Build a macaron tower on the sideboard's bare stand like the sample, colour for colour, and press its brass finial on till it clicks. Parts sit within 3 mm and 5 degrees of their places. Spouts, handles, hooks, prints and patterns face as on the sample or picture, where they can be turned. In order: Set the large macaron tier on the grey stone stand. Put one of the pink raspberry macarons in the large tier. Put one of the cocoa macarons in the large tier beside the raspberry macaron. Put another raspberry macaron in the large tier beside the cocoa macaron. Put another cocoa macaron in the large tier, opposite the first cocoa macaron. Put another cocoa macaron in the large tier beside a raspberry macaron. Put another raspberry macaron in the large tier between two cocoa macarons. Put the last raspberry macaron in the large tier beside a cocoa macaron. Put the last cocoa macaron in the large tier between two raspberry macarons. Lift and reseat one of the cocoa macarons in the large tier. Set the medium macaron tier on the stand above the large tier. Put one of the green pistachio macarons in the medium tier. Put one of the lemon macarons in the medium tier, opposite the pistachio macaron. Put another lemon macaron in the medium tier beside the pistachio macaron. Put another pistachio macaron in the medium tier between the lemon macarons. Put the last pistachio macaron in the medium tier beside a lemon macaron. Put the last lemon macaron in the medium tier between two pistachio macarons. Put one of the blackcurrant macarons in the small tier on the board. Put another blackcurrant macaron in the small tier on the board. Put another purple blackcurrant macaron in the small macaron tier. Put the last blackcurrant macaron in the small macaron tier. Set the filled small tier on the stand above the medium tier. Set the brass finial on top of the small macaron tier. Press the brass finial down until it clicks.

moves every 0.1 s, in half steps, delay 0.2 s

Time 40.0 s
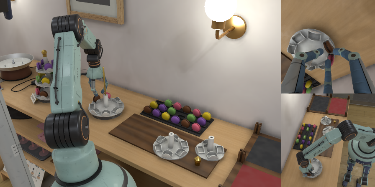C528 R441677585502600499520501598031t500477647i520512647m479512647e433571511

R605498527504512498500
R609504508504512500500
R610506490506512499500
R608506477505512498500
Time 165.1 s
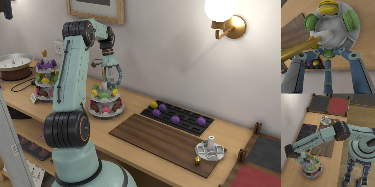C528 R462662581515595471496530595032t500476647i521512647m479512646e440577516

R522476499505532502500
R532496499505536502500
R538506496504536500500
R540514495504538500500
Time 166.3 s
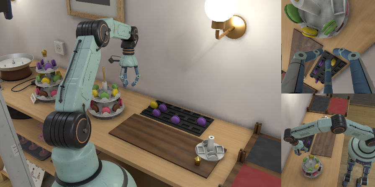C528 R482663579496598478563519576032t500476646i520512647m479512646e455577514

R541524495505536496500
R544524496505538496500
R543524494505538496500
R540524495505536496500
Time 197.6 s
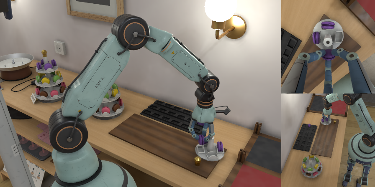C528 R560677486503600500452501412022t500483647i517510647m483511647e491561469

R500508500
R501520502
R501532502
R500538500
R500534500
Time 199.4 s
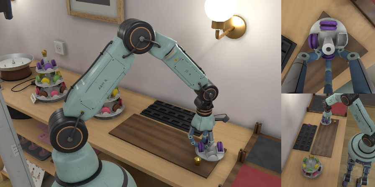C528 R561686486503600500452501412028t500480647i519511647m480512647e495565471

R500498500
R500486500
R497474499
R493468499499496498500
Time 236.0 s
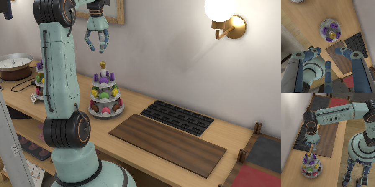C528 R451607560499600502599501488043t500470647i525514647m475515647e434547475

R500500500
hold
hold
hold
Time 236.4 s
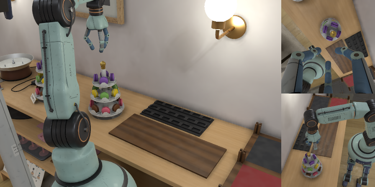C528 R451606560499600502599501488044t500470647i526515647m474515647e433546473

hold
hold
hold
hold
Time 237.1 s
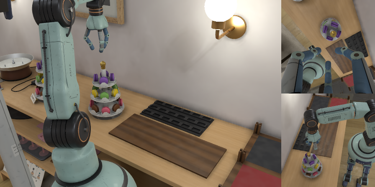C528 R451606560499600502599501488044t500470647i526515647m474515647e433546473

done
